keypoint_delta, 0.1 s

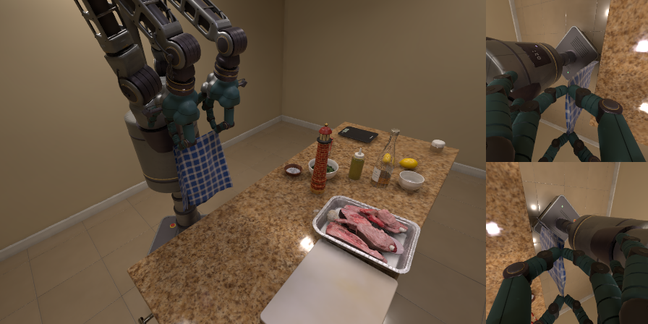R -275 388 795, -31 90 31, -63 -44 64, 0, tips 0 -29 231, 37 124 232, 0 -3 231, -37 125 232. L -139 391 917, -28 91 29, 64 41 -65, 0, tips 0 17 232, 37 -125 232, 0 -10 235, -37 -124 232. Camera 1679, -3 53 84, 100 6 0

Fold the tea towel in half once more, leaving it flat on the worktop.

R500500500t500514495i500500500m500483490r500500500 L500500500t500482492i500500500m500528486r500499500
